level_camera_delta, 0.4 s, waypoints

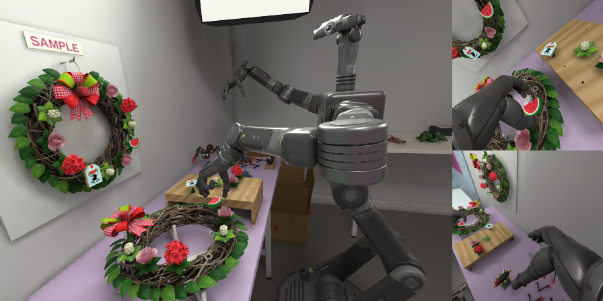R 47 27 1245, 7 88 -48, -99 0 -14, 96, tips 15 -12 123, 21 106 124, 4 106 125, -13 107 122, -28 104 102. L -60 323 632, 0 100 1, 95 0 -33, 48, tips 15 -15 125, 23 -78 126, 6 -78 126, -10 -40 66, -21 -39 60. Base. Camera 404, -2 27 96, 100 7 0

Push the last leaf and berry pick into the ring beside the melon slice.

R499501501 L490498668499543500501t500500500m500500500r500500500l500500500 B500500500
